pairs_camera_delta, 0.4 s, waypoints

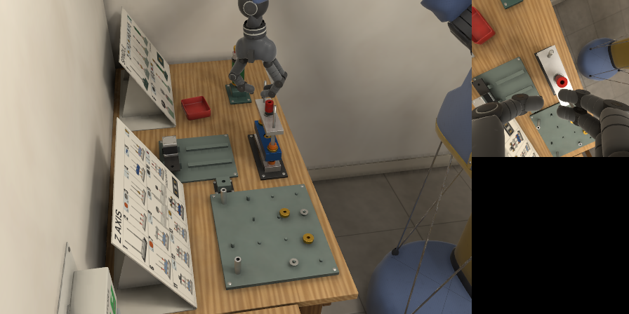R 63 -181 1375, 8 77 63, 95 15 -29, 22, tips 0 -22 158, 15 22 160, -15 22 160. Base. Camera 976, 0 -77 -64

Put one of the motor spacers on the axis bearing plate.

position x=-60 y=+54 z=-32 rotation rx=+0.0 ry=+0.2 rz=-0.2 grip=-4 thumb thumb_x=+0 thumb_y=+1 thumb_z=+0 index index_x=+0 index_y=-2 index_z=+0 middle middle_x=+0 middle_y=-2 middle_z=-1 | base forward=+0 left=+0 turn_left=+0.0
